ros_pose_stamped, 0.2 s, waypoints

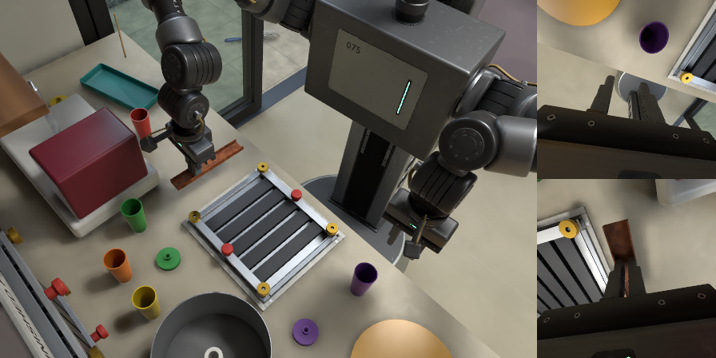R 493 -206 83, 0 0 -100, -16 -99 0, 7. L 388 251 141, 0 0 -100, 0 -100 0, 36. Base. Camera 855 281 886, -46 -35 -82, -64 77 3
right_pose: {position: {x: 0.4933, y: -0.2056, z: 0.0826}, orientation: {x: -0.997, y: 0.079, z: -0.001, w: 0.000}}
right_gripper: {position: 0.0073}
left_pose: {position: {x: 0.3878, y: 0.2510, z: 0.1413}, orientation: {x: -1.000, y: 0.000, z: -0.002, w: 0.001}}
left_gripper: {position: 0.0361}
base: {forward: 0.0000, left: 0.0000, turn_left: 0.000}

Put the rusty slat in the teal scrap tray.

right_pose: {position: {x: 0.4898, y: -0.2477, z: 0.1055}, orientation: {x: -0.990, y: 0.139, z: -0.001, w: 0.000}}
right_gripper: {position: 0.0130}
left_pose: {position: {x: 0.3874, y: 0.2503, z: 0.1417}, orientation: {x: -1.000, y: 0.000, z: -0.002, w: 0.001}}
base: {forward: -0.0001, left: 0.0000, turn_left: 0.000}
